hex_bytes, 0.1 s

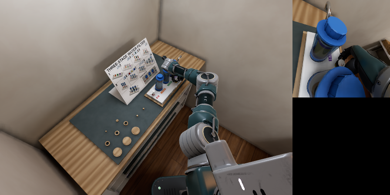R 231 885 774, -1 100 0, 94 1 34, 30, tips 13 23 124, 24 68 125, 6 68 125, -10 40 62, -21 39 56. Base. Camera 954, 0 82 57, 100 0 0

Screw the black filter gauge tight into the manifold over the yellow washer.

7F78038047FA7FB651A8080080080080280C80180580F802800800800800800800800800800
